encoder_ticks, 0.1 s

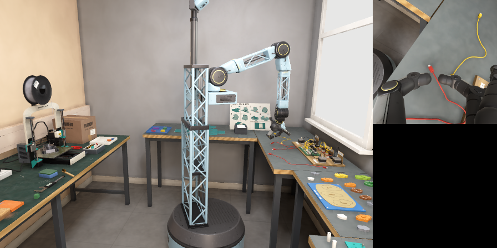R joints 3 63 0 115 100 32 -112, 617 116 70, 13 52 -84, 97 11 22, 14, tips 0 -20 158, 30 125 157, 0 17 160, -30 124 157. Torso joints 738. Base. Camera -506 -1774 635, 19 96 -21, 98 -19 0
2077,2769,2044,3359,3181,2416,772,14,0,-20,158,30,125,157,0,17,160,-30,124,157,738,0,0,2048

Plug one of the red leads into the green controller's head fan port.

2012,2762,1988,3309,2980,2428,896,14,0,-20,158,30,125,157,0,17,160,-30,125,157,738,0,0,2048
